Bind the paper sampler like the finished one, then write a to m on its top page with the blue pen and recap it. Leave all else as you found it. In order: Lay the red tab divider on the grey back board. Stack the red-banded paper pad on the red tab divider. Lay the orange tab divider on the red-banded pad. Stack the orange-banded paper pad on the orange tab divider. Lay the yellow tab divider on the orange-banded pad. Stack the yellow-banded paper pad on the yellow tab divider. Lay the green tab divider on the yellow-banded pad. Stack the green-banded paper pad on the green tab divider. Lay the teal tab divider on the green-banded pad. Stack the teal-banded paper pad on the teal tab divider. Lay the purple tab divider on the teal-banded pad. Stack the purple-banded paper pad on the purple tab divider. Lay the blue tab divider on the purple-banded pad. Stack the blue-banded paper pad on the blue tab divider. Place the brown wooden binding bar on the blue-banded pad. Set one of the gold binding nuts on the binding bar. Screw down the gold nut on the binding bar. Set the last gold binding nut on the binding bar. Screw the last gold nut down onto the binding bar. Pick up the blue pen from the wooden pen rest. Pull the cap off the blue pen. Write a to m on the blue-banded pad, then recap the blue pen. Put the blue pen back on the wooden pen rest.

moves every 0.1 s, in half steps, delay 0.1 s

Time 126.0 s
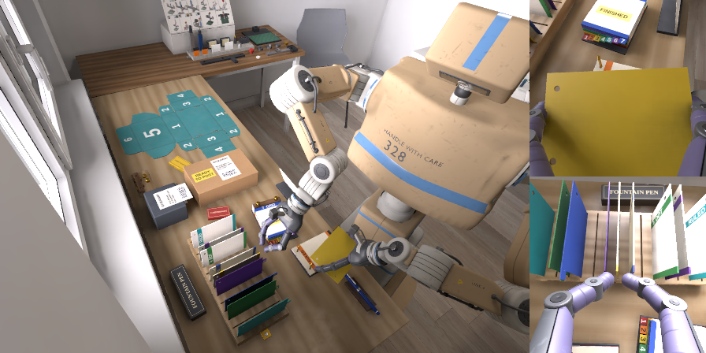C546 R516697369451582471449500586008t500488646i500512646e527602420 L569708374455577546571499570126t500579642i500419642e646662317

L540526530480532489500e457468510
L521528517490518494500e479486508
L508518506
hold
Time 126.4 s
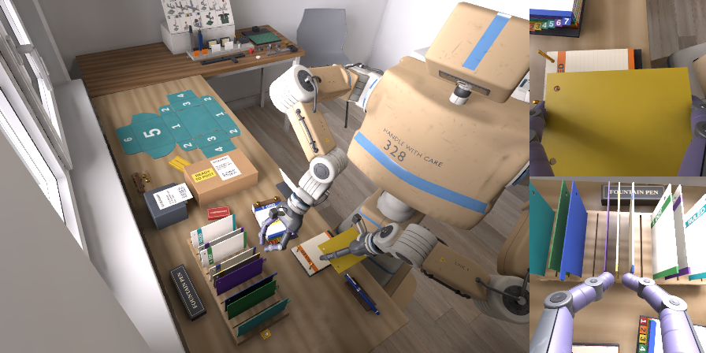C546 R515697369451582471449500586008t500488646i500512646e527602420 L578716380473586543586502550126t500579642i500419642e638656318

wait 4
L501498502
hold
hold
L500496500
hold
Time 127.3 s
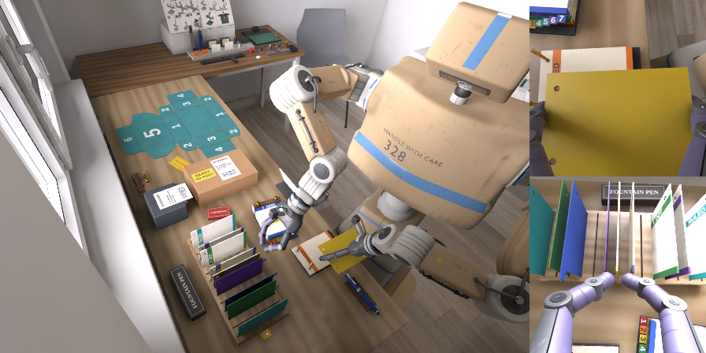C546 R515697369451582471449500586008t500488646i500512646e527602420 L578716380474586543586501550126t500579642i500419642e638656318

R500498500 L499498504
R496506499 L485498521
R491514496 L468496536501500502500
R484522494e485532506 L450496535
